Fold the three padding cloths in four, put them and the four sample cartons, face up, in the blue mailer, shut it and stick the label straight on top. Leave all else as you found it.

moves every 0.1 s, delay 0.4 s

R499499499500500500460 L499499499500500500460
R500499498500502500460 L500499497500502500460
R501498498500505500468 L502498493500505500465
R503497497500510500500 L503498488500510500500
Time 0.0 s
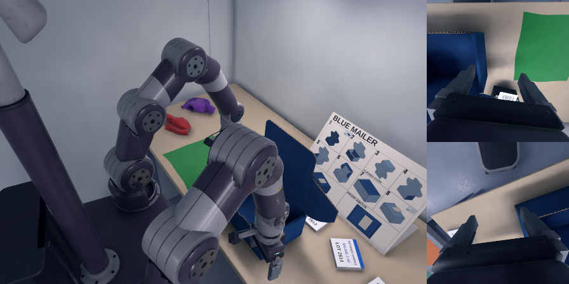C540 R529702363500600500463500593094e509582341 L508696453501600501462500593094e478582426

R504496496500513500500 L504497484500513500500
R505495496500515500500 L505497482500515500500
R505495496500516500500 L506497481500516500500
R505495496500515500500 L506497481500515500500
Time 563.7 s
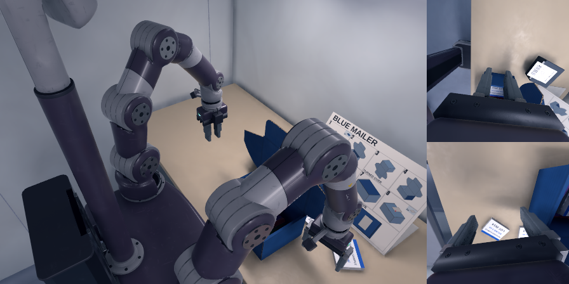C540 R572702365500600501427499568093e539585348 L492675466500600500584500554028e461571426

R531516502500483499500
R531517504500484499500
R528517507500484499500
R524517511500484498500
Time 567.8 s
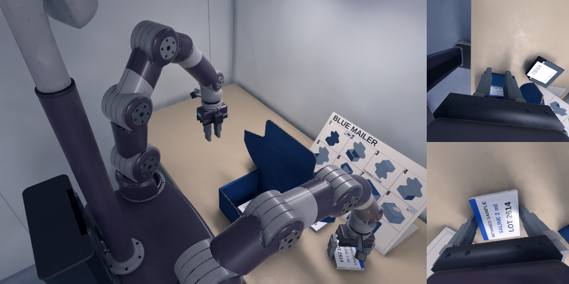C540 R601734385500600500400501505093e559626361 L492676466500600500584500554028e461571426

R499499499500500500497
hold
R500499500500500500497
hold
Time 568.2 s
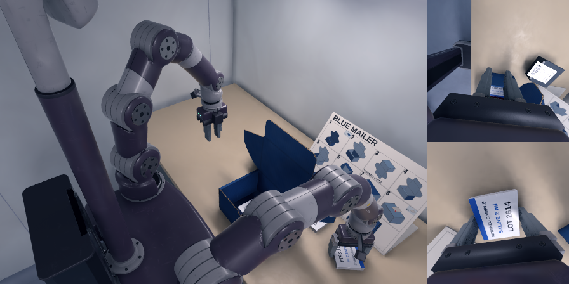C540 R601734385500600499400500505087e559626361 L492676466500600500584500554028e461571426

R499499499501500500497
hold
R499499499500500500500
hold
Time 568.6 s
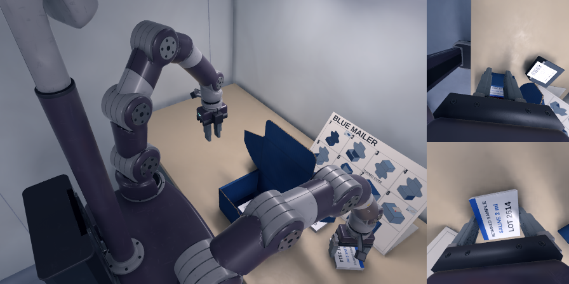C540 R601733385500600499400500506083e559626361 L492675466500600500584500554028e461571426

hold
hold
R499492495
R499483490500501500500
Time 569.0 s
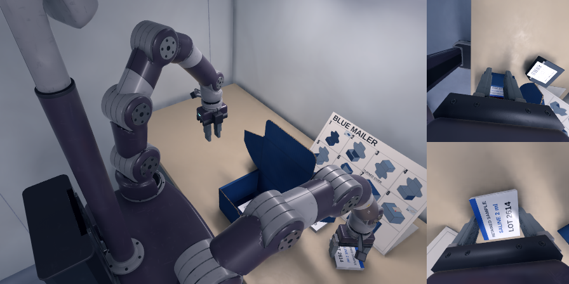C540 R601733385500600500400500505082e559626361 L492676466500600500584500554028e461571426

R499475482500503500500
R499472474500505501500
R500474469500507501500
R501477466500510500500
R497478467500512500500
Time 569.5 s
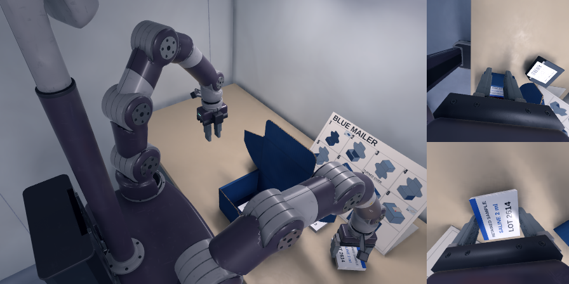C540 R601729382500600500400500507082e559622360 L492676466500600500584500554028e461571426

R490478471500514501500
R482479479499515501500
R474480486499516500500
R469481491499516500500
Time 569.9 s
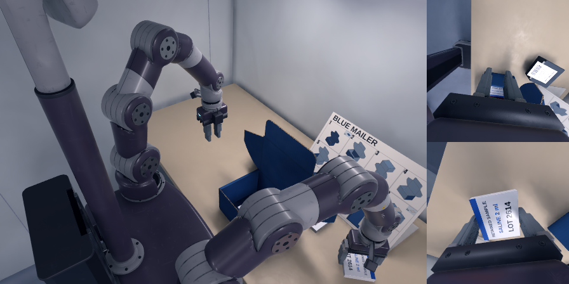C540 R600718369501600501402500519082e558610351 L492676466500600500584500554028e461571426

R466483495500516501500
R466484499500516501500
R467486502499516501500
R469487507499515501500
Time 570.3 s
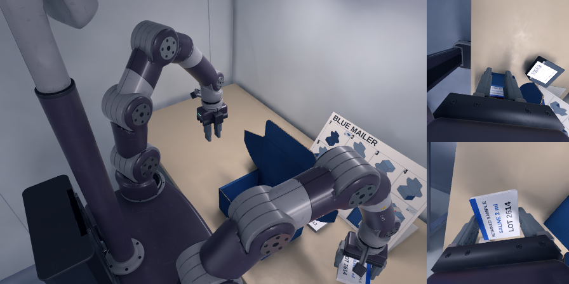C540 R592709361501600500409501542082e553598346 L492675466500600500584500554028e461571426

R471488513500514501500
R471490519500512501500
R470491524500509501500
R470492528500507501500
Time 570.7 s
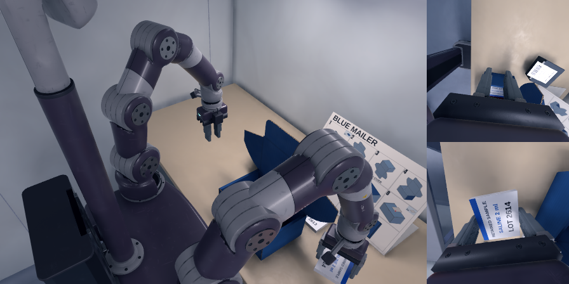C540 R577703361501600500422501562082e544588345 L492675466500600500584500554028e461571426

R471494530501507500500
R473496531501507500500
R474496532500507501500
R475498533500505501500
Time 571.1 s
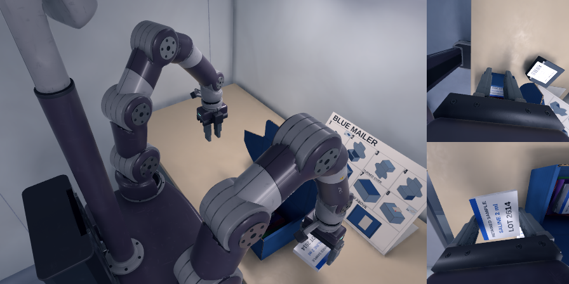C540 R565699371500600500433501574082e535583349 L492676466500600500584500554028e461571426

R476499533501503501500
R476500534501502501500
R476500534501502500500
R476500533501502500500
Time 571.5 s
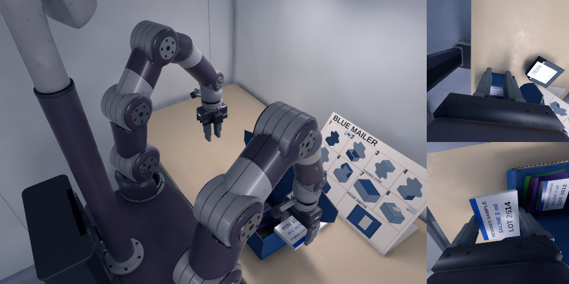C540 R554697385501600499441501581082e528582357 L492675466500600500584500554028e461571426

R477500534
R477502534501501501500
R478506533501502501500
R480513531
